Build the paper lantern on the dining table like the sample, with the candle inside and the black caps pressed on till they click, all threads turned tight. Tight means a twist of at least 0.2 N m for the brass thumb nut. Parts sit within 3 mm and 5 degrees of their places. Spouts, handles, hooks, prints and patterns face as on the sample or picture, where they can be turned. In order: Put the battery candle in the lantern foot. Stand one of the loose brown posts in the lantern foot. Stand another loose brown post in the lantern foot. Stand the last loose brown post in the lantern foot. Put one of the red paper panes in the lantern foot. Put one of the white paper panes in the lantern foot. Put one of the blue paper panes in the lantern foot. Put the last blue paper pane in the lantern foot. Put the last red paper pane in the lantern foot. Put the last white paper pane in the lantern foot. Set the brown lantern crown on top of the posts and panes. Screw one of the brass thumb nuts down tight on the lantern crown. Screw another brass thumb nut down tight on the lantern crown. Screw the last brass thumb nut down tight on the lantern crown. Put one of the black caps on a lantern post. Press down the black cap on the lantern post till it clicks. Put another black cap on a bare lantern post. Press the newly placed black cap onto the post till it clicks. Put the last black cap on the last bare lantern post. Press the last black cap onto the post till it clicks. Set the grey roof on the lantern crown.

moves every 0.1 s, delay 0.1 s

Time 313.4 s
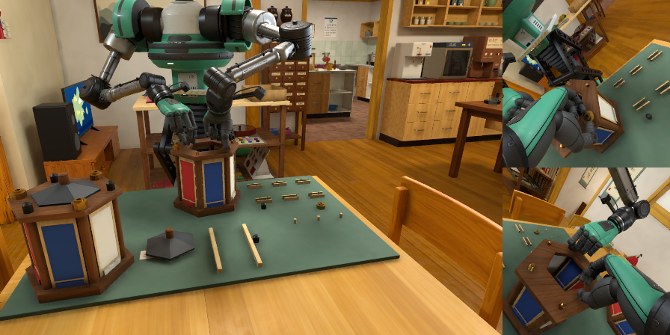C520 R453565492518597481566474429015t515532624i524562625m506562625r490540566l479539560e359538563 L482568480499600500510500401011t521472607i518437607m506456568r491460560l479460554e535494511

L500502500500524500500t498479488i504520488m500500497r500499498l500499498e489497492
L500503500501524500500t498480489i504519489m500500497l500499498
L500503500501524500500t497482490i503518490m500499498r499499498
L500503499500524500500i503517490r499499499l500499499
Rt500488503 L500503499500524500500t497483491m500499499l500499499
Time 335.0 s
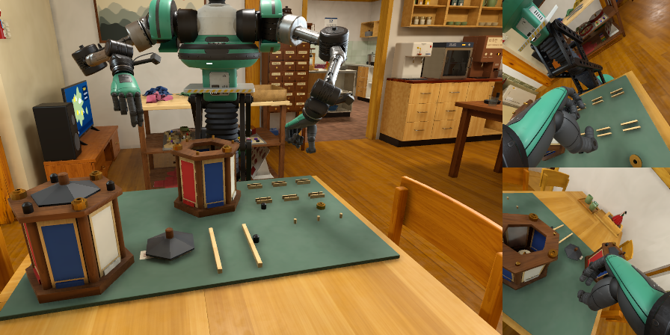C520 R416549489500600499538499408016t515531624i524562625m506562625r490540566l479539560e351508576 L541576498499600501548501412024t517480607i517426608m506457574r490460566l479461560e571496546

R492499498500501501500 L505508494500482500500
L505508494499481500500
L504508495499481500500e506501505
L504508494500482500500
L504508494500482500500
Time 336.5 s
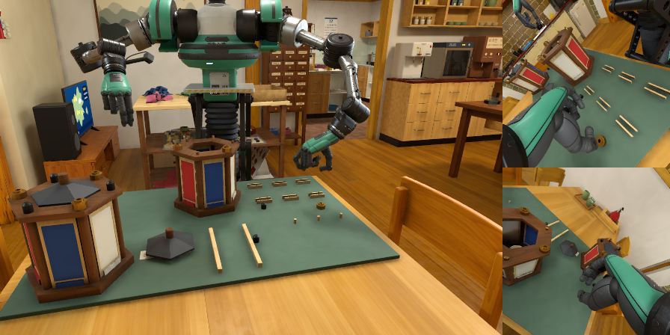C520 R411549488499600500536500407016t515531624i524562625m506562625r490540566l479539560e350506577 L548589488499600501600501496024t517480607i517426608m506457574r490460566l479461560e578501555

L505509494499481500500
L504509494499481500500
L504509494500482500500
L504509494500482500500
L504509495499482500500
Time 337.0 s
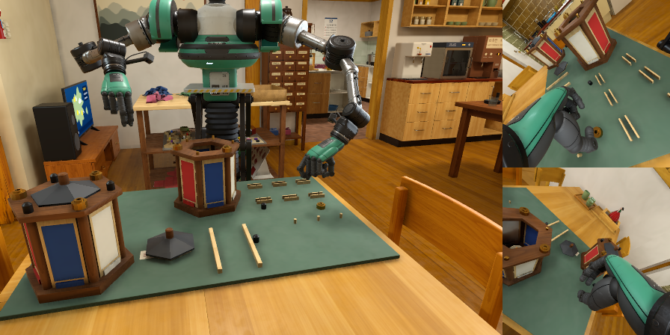C520 R411549488499600500536500407016t515531624i524562625m506562625r490540566l479539560e350506577 L550594485499600501595501530024t517480607i517426608m506457574r490460566l479461560e580503559

L504509495499483499500e504498503
L504509495500484500500
L503509494500485500500
L503509495500486500500
L503509496499487500500
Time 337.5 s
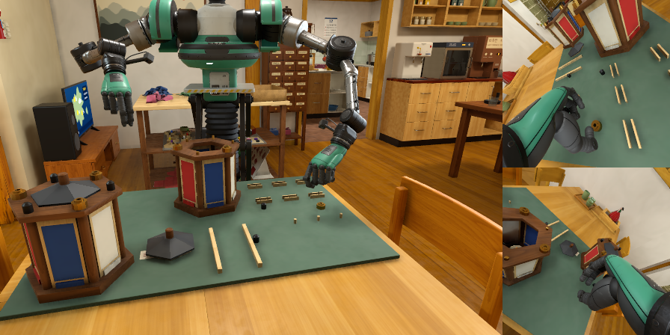C520 R411549488499600500536500407016t515531624i524562625m506562625r490540566l479539560e350507577 L552599482499600501582500558024t517480607i517426608m506457574r490460566l479461560e581504561

L503509497499487499500
L502509497500488499500
L502508497500489500500
L501508497500490500500
L501507498500491500500
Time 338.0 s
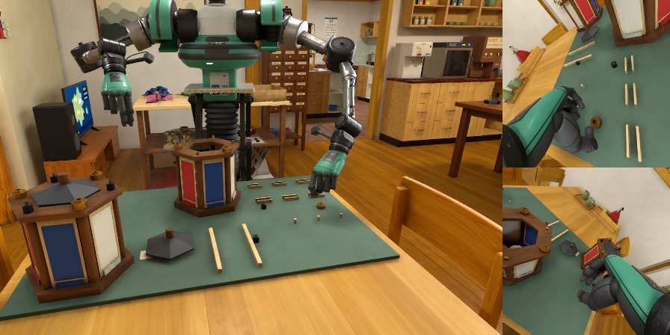C520 R411549488499600500536500407016t515531624i524562625m506562625r490540566l479539560e350506577 L553604480499600501566500575024t517480607i517426608m506457574r490460566l479461560e581505561

L500506498499492500500
L500506499499493500500
L500508500500495500500
L501507500500496500500
L500505500
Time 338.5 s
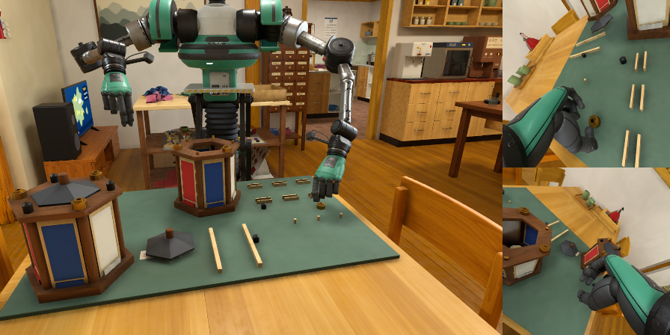C520 R411549488499600500536500407016t515531624i524562625m506562625r490540566l479539560e350506577 L554608479499600500555500583024t517480607i517426608m506457574r490460566l479461560e580506561

L500501500
hold
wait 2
L501501501
L501503501
L501504501
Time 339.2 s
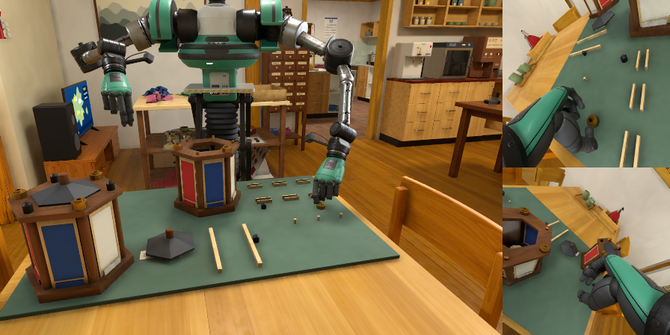C520 R411549488499600500536500407016t515531624i524562625m506562625r490540566l479539560e350507577 L554610479499600500554501584024t517480607i517426608m506457574r490460566l479461560e580506561

L501505501
L501506501500501499500
L500506501
L500505500
L501505501
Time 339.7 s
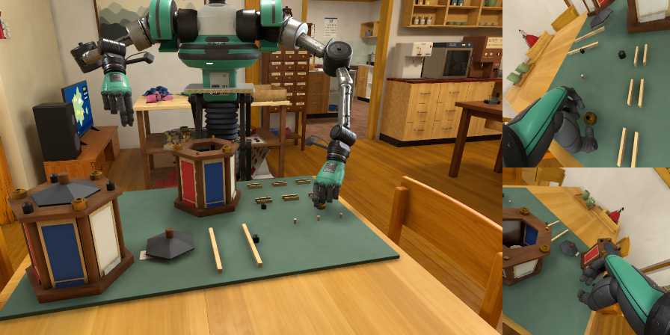C520 R411549488499600500536500407016t515531624i524562625m506562625r490540566l479539560e350507577 L554612480500600500554500584024t517480607i517426608m506457574r490460566l479461560e579509561

L500505501
L500505500
L500505500
L500506500
L500505500
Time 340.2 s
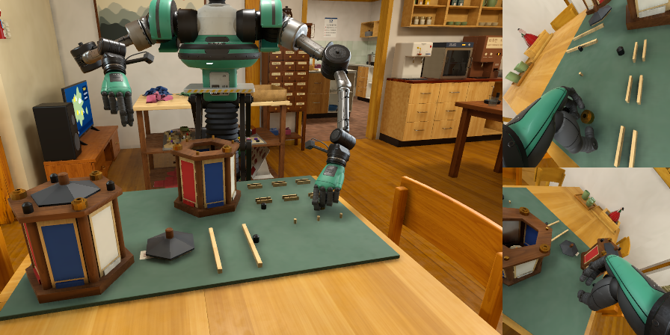C520 R411549488499600500536500407016t515531624i524562625m506562625r490540566l479539560e350507577 L554615480500600500554500584024t517480607i517426608m506457574r490460566l479461560e577511561

L500505500
L500500500
hold
hold
hold
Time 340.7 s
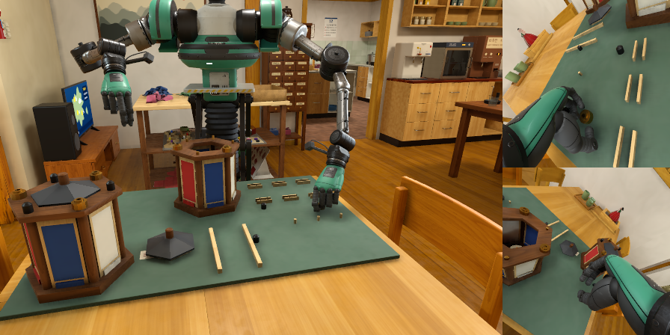C520 R411549488499600500536500407016t515531624i524562625m506562625r490540566l479539560e350507577 L554616480500600500554500584024t517480607i517426607m506457574r490460566l479461560e576512561

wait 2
Lt500497500i500502501
L500500500t501491500i501508501
L500499500t501488500i501512501
Lt501493500i501506500
Lt500501499i500500499m500500499l500499499
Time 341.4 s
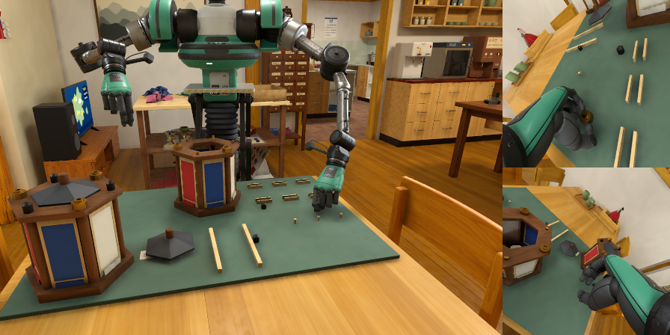C520 R411549488499600500536500407016t515531624i524562625m506562625r490540566l479539560e350507577 L554616480500600500554500584013t517473607i517432608m506457574r490460566l479461560e577512561

Lt500499498i501502497m501500497r500500497l501500497
Lt500496497i501506496
Lm500500497r500500497l501499497
Lt501492498i501508498m500500497r500500497l501500497
Lt501492498m500500497r500500497l501500498
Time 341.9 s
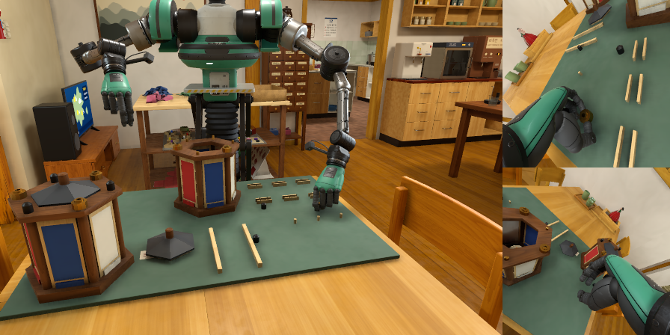C520 R411549488499600500536500407016t515531624i524562625m506562625r490540566l479539560e350507577 L554616480500600500554500584010t517471605i518435606m506457571r490460563l479461557e577512561

Lm500500497r500500497l500500498
Lt500491497i501509497m500500497r500500497l500500498
Lm500500497l500500498
Lm500500497r500499498l500499498
hold
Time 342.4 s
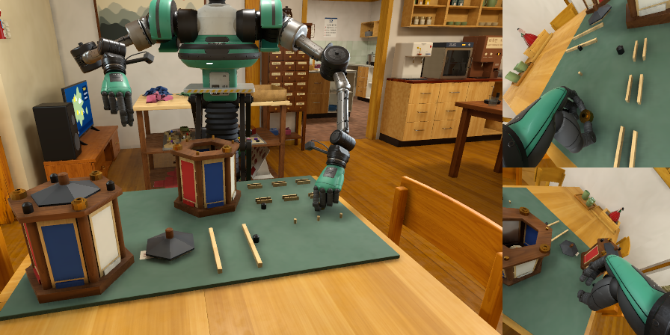C520 R411549488499600500536500407016t515531624i524562625m506562625r490540566l479539560e350506577 L554616480500600500554500584010t518471606i517435608m506456566r491460559l479461553e577512561

Lt501491496i502509496m500499498l500499499
Lr499499499l500499499
hold
hold
R504500499500497500500 L500494501m500499499r500498499l500499499
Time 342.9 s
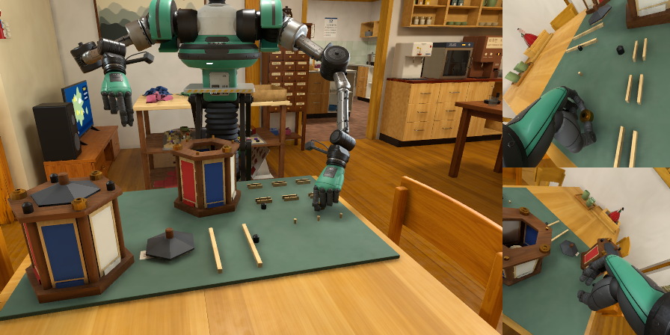C520 R411549488499600500536500407016t515531624i524562625m506562625r490540566l479539560e350507577 L554616480500600500554500584010t518470606i518435608m506456563r490459557l478459551e577512561

R509501498500494499500 L499485501
R515502497500491498500 L496472500
R518503497500488498500 L490463503
R521503496500485497500 L480459507e514456495
R521503496500483497500 L472461510e508452490
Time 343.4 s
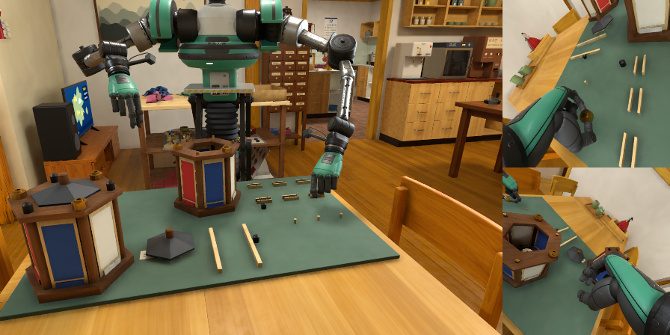C520 R418550487501600500550499413016t515531624i524562625m506562625r490540566l479539560e353509574 L551603481500600500554500584011t518470606i518435608m506455562r490457556l478458551e582502561

R519502496500484497500 L471468512e503459490
R516502497500486497500 L471475512e503476498
R515502497500487497500 L469478513e507495509
R516502497499485497500 L465477515e509506515
R519502497499483497500 L461476517
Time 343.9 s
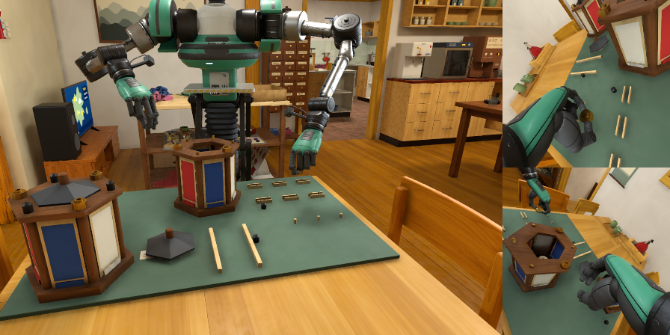C520 R427552484506600502572497430016t515531624i524562625m506562625r490540566l479539560e358514568 L535588488500600500554500584011t518470606i518435608m506455562r490457556l478458551e586486560

R519502496499483496500 L458473516
R518503496499482496500 L457474516
R518504496498482496500 L457474516
R519503496498482496500 L456475517500500500500
R519503496498482497500 L456475517
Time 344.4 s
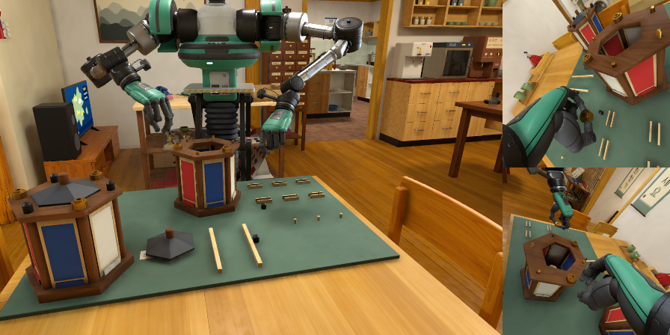C520 R438554482512599503590490457016t515531624i524562625m506562625r490540566l479539560e366518560 L513575497500600500554500584011t518470606i518435608m506455562r490457556l478458551e588488563

R519502496498482497500 L457474517e490497484
R519503496498483496500 L457474517
R519505496498483496500 L456474517
R519505496497483496500 L455474517
R518506497497484497500 L455478518
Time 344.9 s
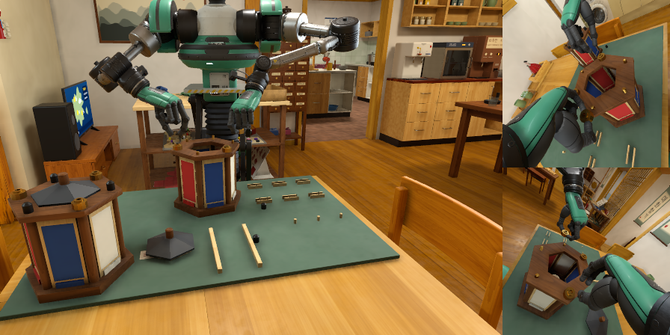C520 R448556480518598504598483488016t515531624i524562625m506562625r490540566l479539560e377520551 L490561506500600500554500584011t518470606i518435608m506455562r490457556l478458551e582488555

R517506498498486497500 L456487518e474502474
R515507497498488497500 L460497517e471504475
R513508497498490497500 L472511511
R511509498498491498500 L484521506
R509508499498492499500 L494520503500500501500
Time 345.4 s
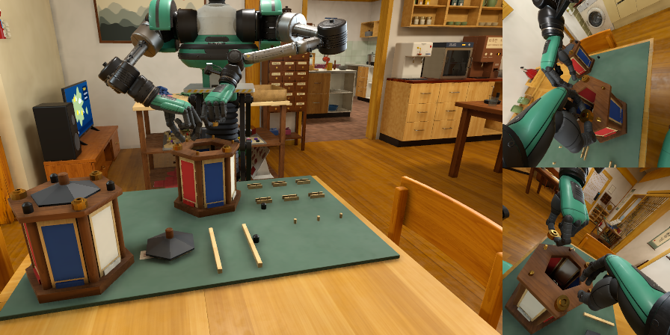C520 R456560479522597505597477512016t515531624i524562625m506562625r490540566l479539560e388520545 L471560513500600500555499584011t518470606i518435608m506455562r490457556l478458551e569490543

R507509500498494499500 L499514501
R504510501499496499500 L501507501
R502510501
R500509500
R500508500
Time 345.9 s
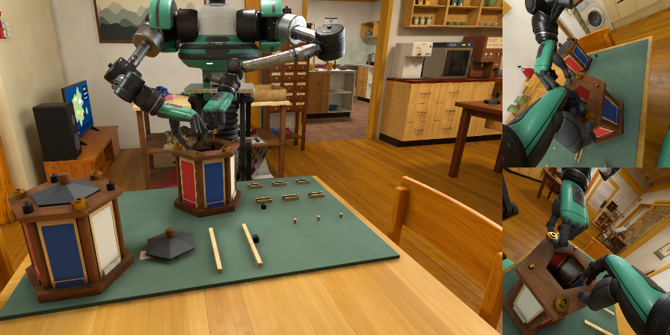C520 R459565479523597506595476520016t515531624i524562625m506562625r490540566l479539560e393521543 L471565514500600501555500584011t518470606i518435608m506455562r490457556l478458551e567494543

R500508500 Li501510495
R501510500
Rt500498501
R502509501t500497502
hold
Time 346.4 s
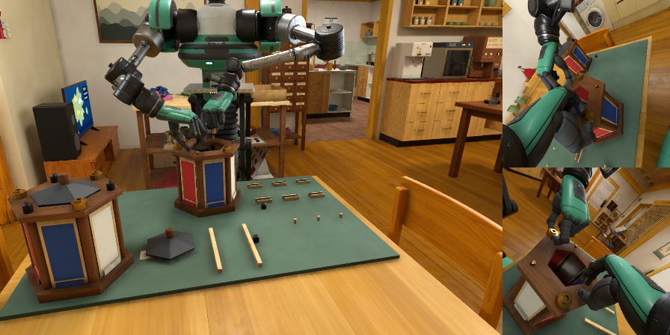C520 R458566478523597505595476520013t515534623i524562625m506562625r490540566l479539560e394521542 L470565514500600500555500584011t518471606i517435608m506455562r490457556l478458551e567494543

Rt499495502
Rt499494502
hold
Rt499493503
Rt499492503
hold
Rt498491502
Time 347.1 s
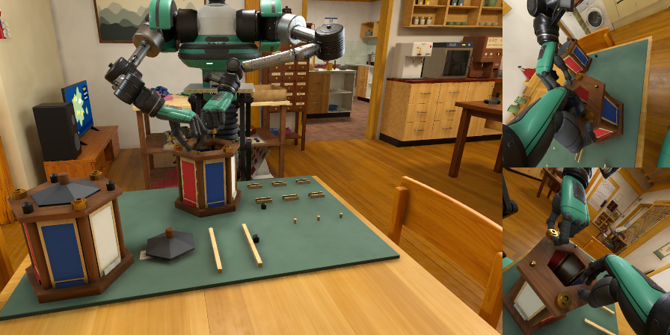C520 R459566478523597505595476520012t516535625i524562625m506562625r490540566l479539560e394521542 L470565514500600500555500584011t518471606i517435608m506455562r490457556l478458551e567494543

Rt498490501 L501500497
Lt499491497
Rt498489501
L500500498
Rt498489502
Rt498488502
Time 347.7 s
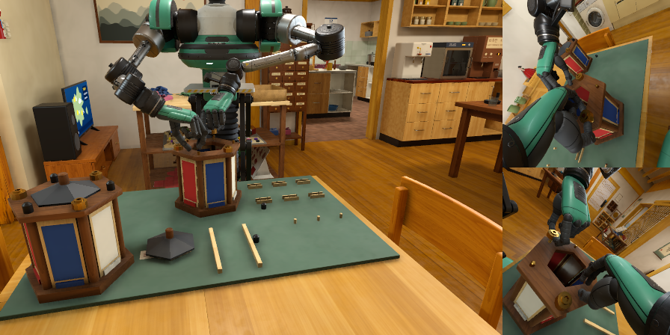C520 R459566478523597505595476520013t515534624i524562625m506562625r490540566l479539560e394521542 L471565514500600500555500584011t517471607i517435608m506455562r490457556l478458551e567494543

L500500499e500503501
Le502514506
Rt498487503 Le503520509
L501501499e503523511
Le501520510
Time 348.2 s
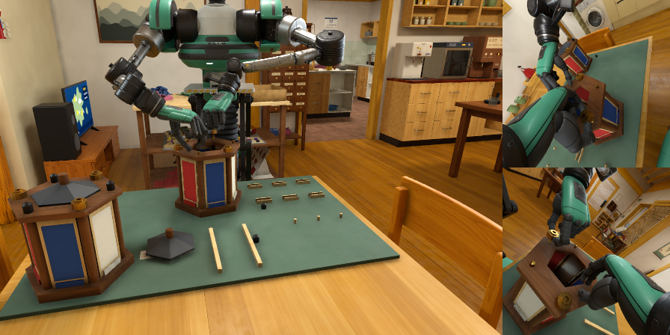C520 R459566479523597505595476520014t515533624i524562625m506562625r490540566l479539560e394521542 L471564514499600500555500584011t517471607i517435608m506455562r490457556l478458551e568499545

Rt498486503
hold
hold
Rt499485502
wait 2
L500502499
Rt498484502 L501504499
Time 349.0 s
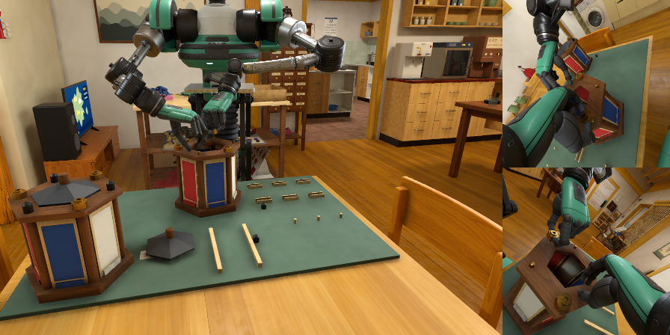C520 R459566479523597505595476520014t515533625i524562625m506562625r490540566l479539560e394521542 L471565514499600500555500584011t517471607i517435608m506455562r490457556l478458551e569504547

Rt498484501 L501506499
L500506498
L500506498
L500506499
Rt499484503 L500506499
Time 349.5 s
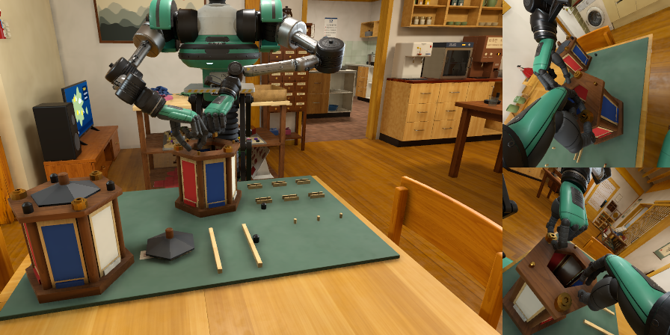C520 R459566479523597505595476520015t515532623i524562625m506562625r490540566l479539560e394521542 L471567514499600500555500584011t517471607i517435608m506455562r490457556l478458551e569505548

L499505499
R500501499500500500500 L500500499
hold
hold
Rt498490501
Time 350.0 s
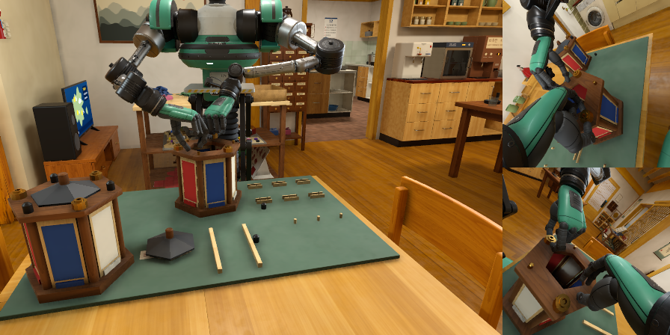C520 R460565478523597505595476521020t515527625i524562625m506562625r490540566l479539560e394521542 L471568514499600500555500584011t517471607i517435608m506455562r490457556l478458551e569506548

Rt498491501
Rt498492501
Rt498493501 L500500499500501500500t501491496i502511494
Rt498494501 L500500499500507500500t502490496
R498506500t498495501 L500500499500515500500
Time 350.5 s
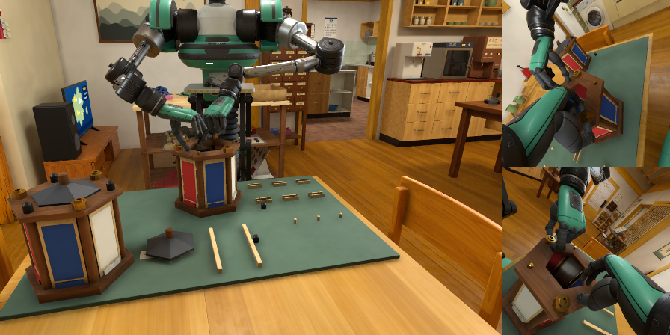C520 R460565478523597505595476521020t515527625i524562625m506562625r490540566l479539560e394521542 L471568514499600500555500583011t517471607i517435608m506455562r490457556l478458551e569505548

R499507500t498496501 L499501500501530500500
R499508500t498496501 L499501500501542500500e504468491
Rt498497501 L499501500500544500500
Rt498497500 L499501500500539500500
L499500499500536500500
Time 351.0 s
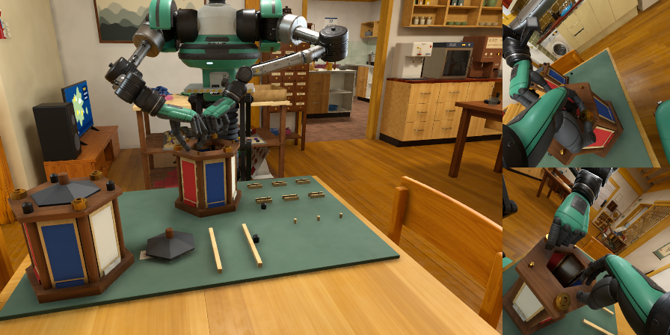C520 R459565478523597505595476520017t515529625i524562625m506562625r490540566l479539560e394521542 L471568513500600500591500542011t518471606i518435607m506455562r490457556l478458551e571494545

L500501499500536500500
R501507500t498496501 L500500499501538500500e485504490
Rt498496501 L499500500501540500500
L499500500501546501500
Rt498496501 L499500500500551501500e465511484
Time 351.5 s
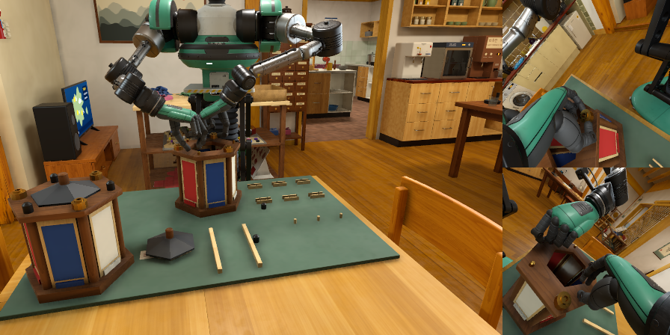C520 R459566478523597505595477521016t515531624i524562625m506562625r490540566l479539560e394521542 L471568513500600500597500476011t518471606i518435607m506455562r490457556l478458551e563493540

L499500501500553500500
Rt497496501 L499500501500552500500
L499500501500552500500e452500485
Rt497496501 L500500500500553500500
L500500500500553499500e453494491
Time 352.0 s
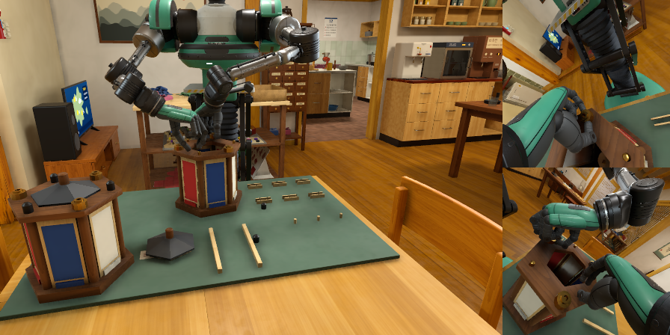C520 R459566478523597505595477521015t516532624i524562625m506562625r490540566l479539560e394521542 L470569513499600501538501407011t518471606i518435607m506455562r490457556l478458551e542496532

Rt497496500 L500500500500553499500
L501500500499553499500
L501500500499553499500e471490498
L501500499500553499500
Rt498496501 L501500499500548499500
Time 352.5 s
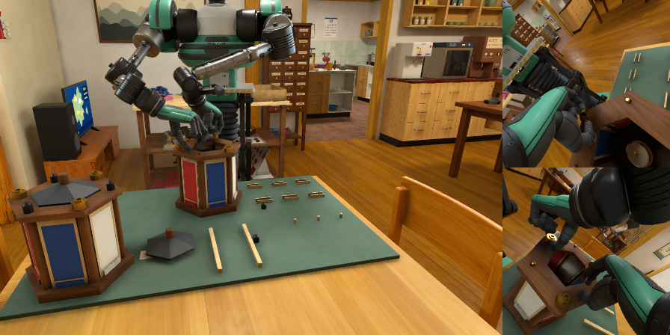C520 R459566478523597505595477521015t515532624i524562625m506562625r490540566l479539560e394521542 L470569514499600501445501416011t519471606i517435607m506455562r490457556l478458551e523493529

L501500499499529500500t498490496i502512494
L501500498499511500500e497494499
hold
Rt499497502
L500500498500498500500t500493497i501509496
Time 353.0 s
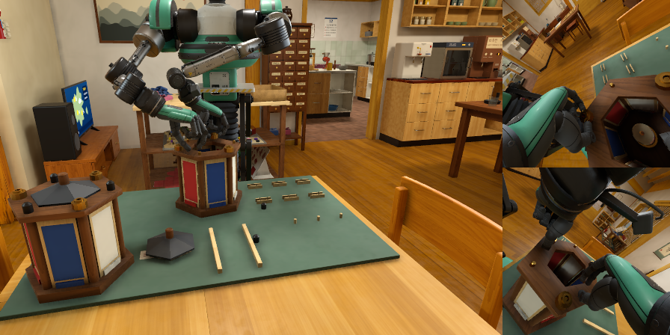C520 R459566478523597505595476521015t514532624i524562625m506562625r490540566l479539560e394521542 L471569514500600501414501449011t517470607i517435608m506455562r490457556l478458551e519490529

L500500498499491500500t500498499i500503499
R501508500 L501501498499481500500t500501500i500499500
R501509500 L500501498499465501500t500502500
R501509501t499495501 L500501498499452501500t501502500i500498500e517509500
R501509501 L501501497500445500500t501503501i500498500
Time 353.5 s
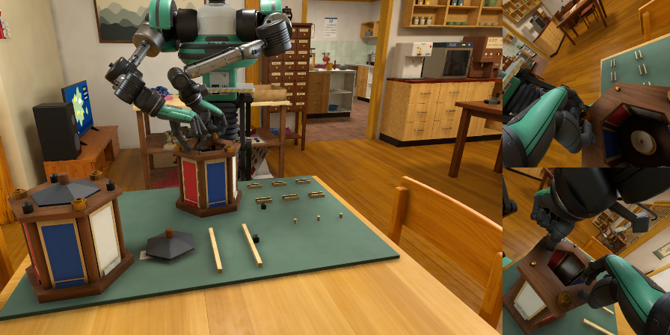C520 R459566478523597504595476521014t514533625i524562625m506562625r490540566l479539560e394521542 L470569514500600500432500427012t516471607i517433608m506455562r490457556l478458551e521492529

Rt500494501 L501500497500444500500t500505501i499496500e533508502
L501500498500443501500t499504500m500500501
Rt500493501 L501500498500443501500t500502499i500498500m500501505r500501502l500501501e547504508
L502500498500444501500m500501506r500502506l501502505
Rt500492501 L501500498500444501500m500500506r500501505l500502504e551499515
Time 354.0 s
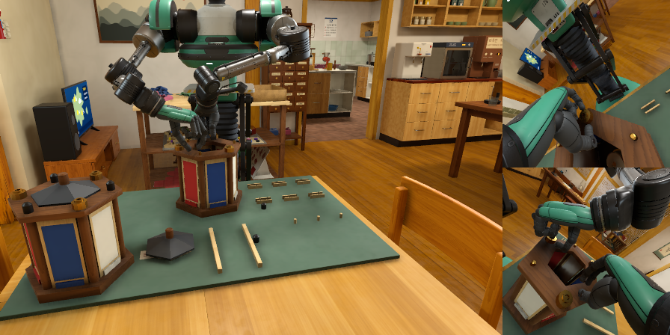C520 R459566478523597504595476521013t515534624i524562625m506562625r490540566l479539560e394521542 L470569513501600500527500404020t516477607i517429608m506455564r490457556l478458551e539496531

L502501499500443501500m500500506r500503504l501502506
Rt500492502 L502500498500444501500m500501505r500502504e546492519
L501500499499449501500m500501504l501501504
Rt501492502 L501500500499454501500e526478511
L501500500499460501500r500499501
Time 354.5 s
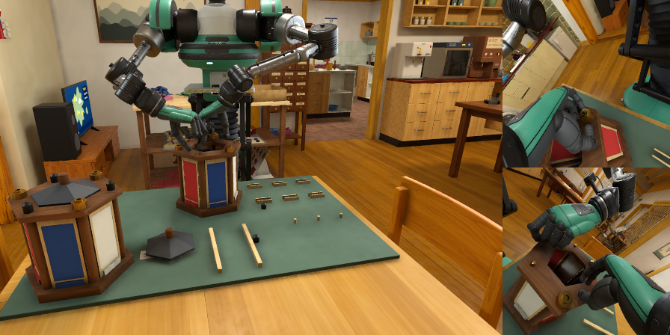C520 R459566478523597504595476521014t515533624i524562625m506562625r490540566l479539560e394521542 L471569513501600501596499471019t517477606i517429608m506456573r490461564l479461558e562493539

Rt501492502 L500499500499466501500r500499501e509475502
L500500501500469501500r500499501
L500500501501470501500
Rt501491502 L501501501501467500500
L501500499500462500500
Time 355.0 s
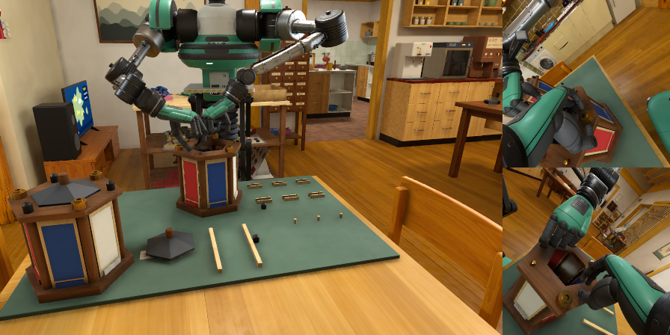C520 R459566478523597504595476521014t515533624i524562625m506562625r490540566l479539560e394521542 L471569514500600501594500533019t517477606i517429608m506456574r490460566l479461559e568484541

L501500498499457500500
Rt501490502 L500500499499451500500e490531501
L500500499499446500500
L500499499499443500500e467530489
L500500500500443499500
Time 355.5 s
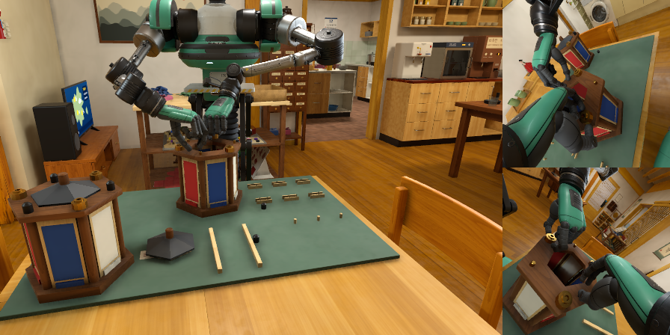C520 R459566478523597504595476521014t515532624i524562625m506562625r490540566l479539560e394521542 L472569514499600501541499591019t517477606i517429608m506456574r490460566l479461559e566500543

L499501500500443499500
L499501501500447499500e453527494
L499500502500466499500
Rt501490503 L500500501
L501501500501497499500
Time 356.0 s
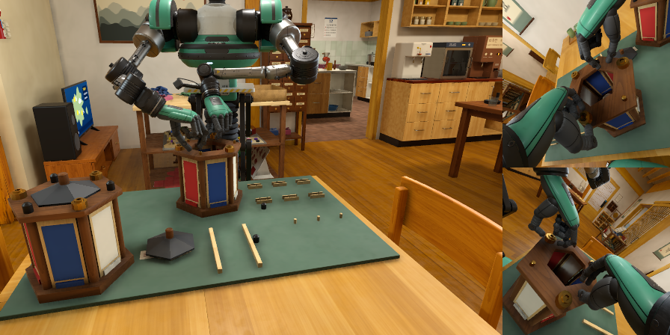C520 R459566478523597504595476521014t515533624i524562625m506562625r490540566l479539560e394521542 L471568514498600500454499589019t517477606i517429608m506456574r490460566l479461559e546513540

hold
Rt501489502
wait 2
Rt501488502
L499501499
hold
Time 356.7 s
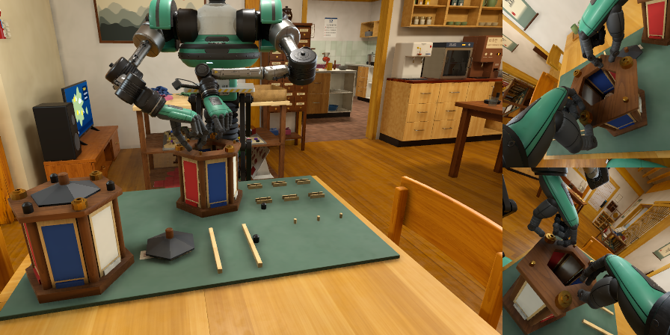C520 R459566478523597504595476521014t515533625i524562625m506562625r490540566l479539560e394521542 L471569514499600501451499587019t517477606i517429608m506456574r490460566l479461559e545514540

hold
L500500499
Rt501487502
Rt501487501 L500500499500501500500t500495500i500505500
L500500500500503499500
L500501500500506499500i500505500
L501500500500510500500i501505500
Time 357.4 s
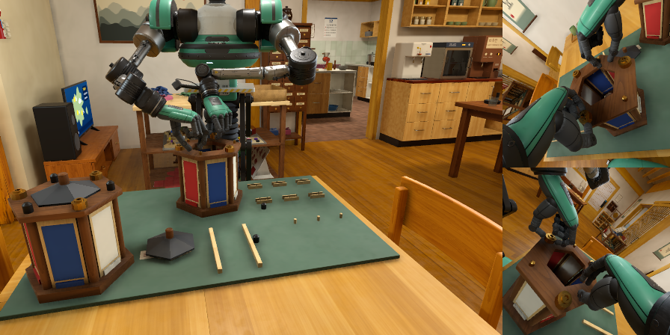C520 R460566478523597504595476521015t515532624i524562625m506562625r490540566l479539560e394521542 L471569514500600501454499589013t517473606i517433608m506456574r490460566l479461559e545514540

L501500499500522500500t500503500i500501500
L501500498500539500500t500499499i501504498m500500499r500500499l500499499e534478502
Rt500488503 L500501498500551500500t500494497i501508496m500500497r500500497l500500498
L500500498500556500500t501490496i502511494l501500497e543470510
L500499499501557500500i502509496m500500497r500500497l501500497
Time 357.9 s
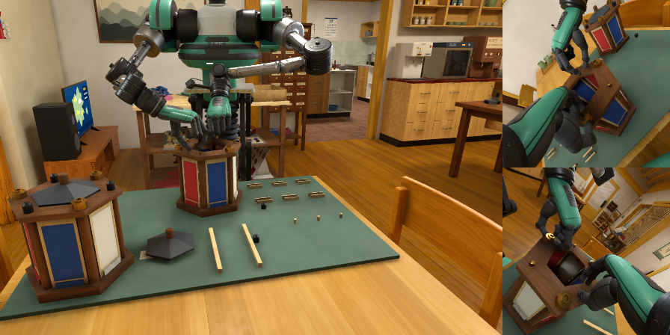C520 R460566478523597504595476521015t516532624i524562625m506562625r490540566l479539560e394521542 L472569514500600500514500599011t518472606i518436607m506456572r490460564l479461558e557506541

Rt500489502 L499500499501557500500t500490497i502511496m500500497r500500497e529467509
Rt500489502 L499500499501552501500m500500497r500500497l500500498
L499500499501543501500i502512495m500500497r500500497l500500498
Rt499489502 L499500500501537501500m500500497r500500497l500499498e494466490
L499500499501534501500
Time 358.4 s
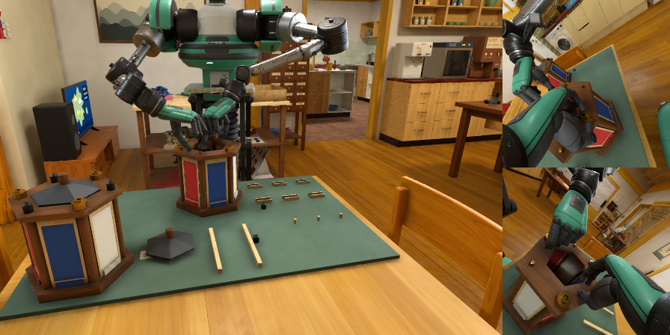C520 R460566478523597504595476521015t516532624i524562625m506562625r490540566l479539560e394521542 L471569514500600500587499549010t518471606i517435608m506456568r491460559l479461554e569490543

L500500498501531500500m500500497r500499498l500499498
L500500498500528500500e494501496
Rt498488503 L500500498500527500500e501524502
L500501498500531500500t499490495m500499498r499499499l500499499e500538504
L500501499500541500500e488539499
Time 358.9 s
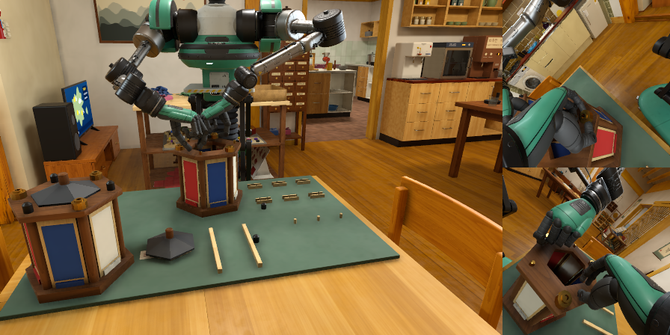C520 R459566478523597504595476521014t516532624i524562625m506562625r490540566l479539560e394521542 L471569514500600500600500498010t519471607i518436608m506456564r491459557l479460552e565484540

L500501499501549500500
Rt499488501 L499501499501554500500r500498499l500499499
Rt498488501 L499501499500556500500e455506481
Rt498487501 L499500500500557500500
L499500500500557499500
